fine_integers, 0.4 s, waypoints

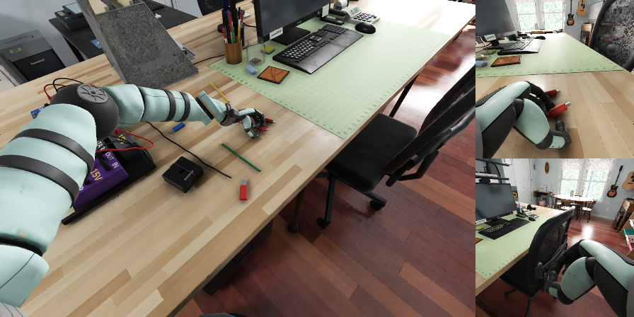R 495 -422 301, 27 58 -77, 91 -42 0, 0, tips 14 34 90, 16 44 91, 6 37 57. L 681 113 -1, -15 -65 -75, -98 22 0, 14, tips 14 -20 90, 14 -58 91, 5 -36 61. Base. Head 16 38. Camera 194 23 481, 59 22 -78, 27 -96 -7
49517,-42174,30101,-22329,-14248,-8154,0,1445,3398,8984,1594,4356,9113,577,3720,5654,68139,11330,-131,15641,-19598,5985,1426,1419,-2040,8998,1411,-5829,9121,531,-3624,6112,0,0,0,2811,6675

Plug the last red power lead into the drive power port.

49628,-42164,30044,-22338,-14250,-8134,0,1467,3529,8946,1587,4182,9020,575,3720,5665,68737,11167,-425,15635,-19583,5956,265,1487,-2932,8756,1583,-4849,8768,536,-3605,5972,-6,-1,0,2789,6675
